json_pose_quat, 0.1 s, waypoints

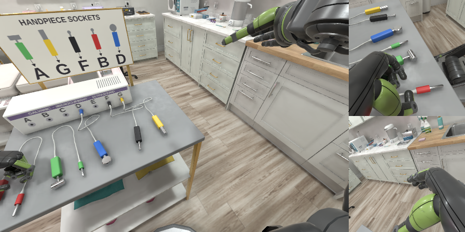R 443 -273 1216, 80 32 -50, 42 -91 9, 96, tips 15 -12 123, 21 106 124, 4 106 125, -13 107 122, -28 104 102. L 351 391 880, -45 -15 -88, -30 95 -1, 11, tips 18 -29 106, 18 -66 107, 6 -43 74, -10 -40 66, -21 -40 59. Base. Camera 101 -18 1306, 70 -17 -69, -23 -97 0
{"right": {"position": [0.443, -0.273, 1.216], "rotation": [0.071, -0.841, -0.206, -0.496], "gripper": 0.096, "thumb": [0.015, -0.012, 0.123], "index": [0.021, 0.106, 0.124], "middle": [0.004, 0.106, 0.125], "ring": [-0.013, 0.107, 0.122], "little": [-0.028, 0.104, 0.102]}, "left": {"position": [0.351, 0.391, 0.880], "rotation": [0.242, 0.146, -0.958, 0.040], "gripper": 0.011, "thumb": [0.018, -0.029, 0.106], "index": [0.018, -0.066, 0.107], "middle": [0.006, -0.043, 0.074], "ring": [-0.010, -0.040, 0.066], "little": [-0.021, -0.040, 0.059]}, "base": [0.000, 0.000, 0.000]}

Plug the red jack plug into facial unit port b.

{"right": {"position": [0.443, -0.273, 1.217], "rotation": [0.071, -0.840, -0.206, -0.496]}, "left": {"position": [0.349, 0.392, 0.871], "rotation": [0.220, 0.084, -0.972, 0.020], "gripper": 0.012, "thumb": [0.017, -0.028, 0.107], "index": [0.017, -0.067, 0.107], "little": [-0.022, -0.040, 0.058]}, "base": [0.000, 0.000, -0.001]}
